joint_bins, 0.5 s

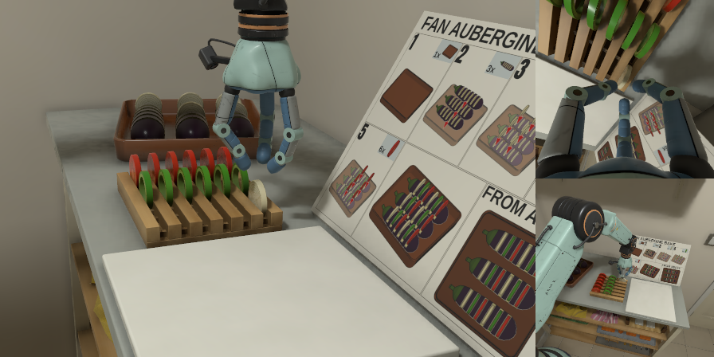R joints 20 40 82 3 52 -22, 536 -201 89, 0 0 -100, 100 1 0, 26, tips 0 -21 147, 18 11 147, -19 10 147. Torso joints 289. Base. Camera 246 -970 346, 34 88 -33, 93 -36 2

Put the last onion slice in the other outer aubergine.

128 133 128 128 123 128 47 128 128 128 128 128 128 128 128 128 128 128 128 128
